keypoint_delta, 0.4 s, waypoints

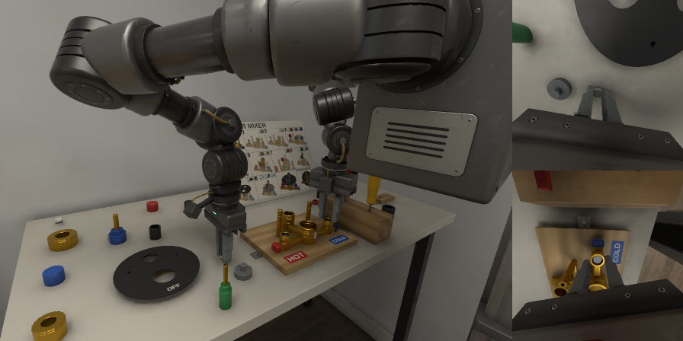R 207 315 666, 0 100 0, 76 0 -65, 26. L -58 365 550, 0 100 0, -57 0 82, 16. Base. Camera 386, 1 29 96, 100 -4 0

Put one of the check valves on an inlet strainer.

R474446520499501500500501501 L538458509502501497497501504 B500500500
